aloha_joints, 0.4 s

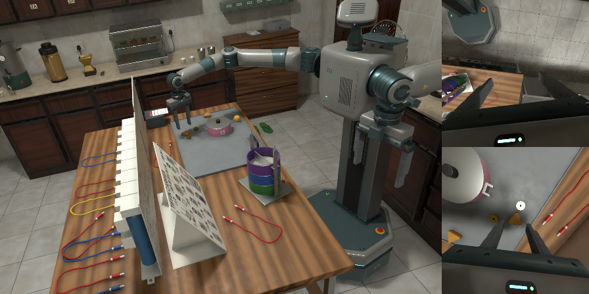R joints 94 54 -103 59 -83 83 -91, 688 -569 75, 0 1 -100, 99 10 0, 60. L joints -19 123 22 100 120 -85 21, 506 500 306, 0 0 -100, 0 100 0, 128. Torso joints 688. Base. Camera 1219 963 915, -37 -76 -53, -86 49 -11
[-0.326, 2.143, 0.384, 1.751, 2.103, -1.477, 0.360, 1.00, 1.640, 0.940, -1.790, 1.038, -1.447, 1.450, -1.590, 0.47, 0.688, 0.000, 0.000, 0.000]

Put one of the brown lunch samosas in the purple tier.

[-0.327, 2.144, 0.384, 1.751, 2.103, -1.477, 0.360, 1.00, 1.633, 0.940, -1.790, 1.031, -1.452, 1.438, -1.598, 0.47, 0.688, 0.000, 0.000, 0.000]
